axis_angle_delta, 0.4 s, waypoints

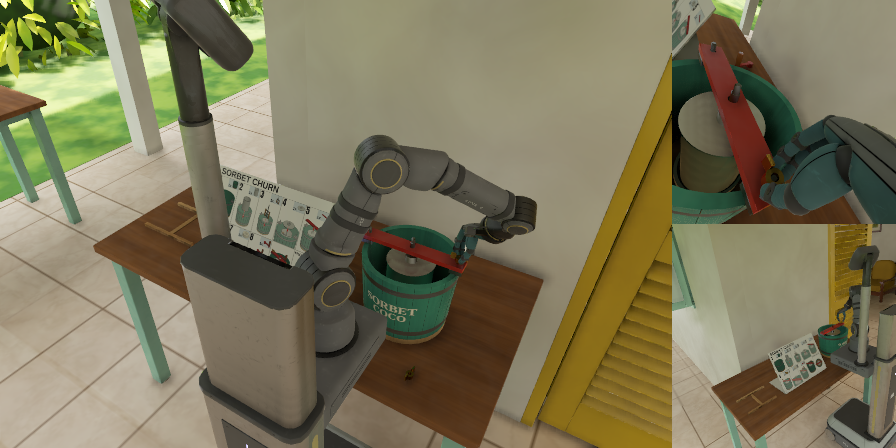R 357 -192 974, -19 19 -96, 81 58 -5, 15, tips 13 24 104, 18 52 105, 3 51 105. Base. Camera -545 -388 1700, 69 42 -59, 52 -86 1

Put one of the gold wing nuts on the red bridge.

position: 0.1 0.1 0.4; rotation: -0.68 -0.73 0.06 8.1; gripper: 3.7; thumb: 0.0 -1.3 0.0; index: 0.0 1.4 0.0; middle: 0.0 1.5 0.0
base: 0.0 0.0 0.0
